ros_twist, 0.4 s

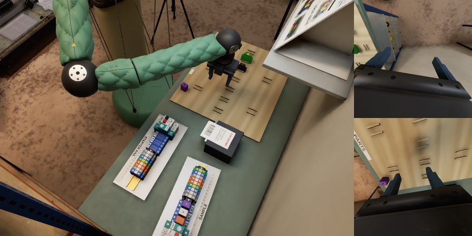R 694 -43 111, 0 0 -100, 95 32 0, 66. L 498 548 253, 0 0 -100, 0 100 0, 110. Base. Camera 1075 -625 953, -37 34 -86, 67 74 0

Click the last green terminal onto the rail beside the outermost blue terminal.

right_twist: {linear: {x: -0.031, y: 0.232, z: -0.003}, angular: {x: 0.00, y: 0.00, z: 0.00}}
right_gripper: {position: 0.066}
left_twist: {linear: {x: 0.000, y: 0.000, z: 0.000}, angular: {x: 0.00, y: 0.00, z: 0.00}}
left_gripper: {position: 0.110}
cmd_vel: {linear: {x: 0.000, y: 0.000}, angular: {z: 0.000}}
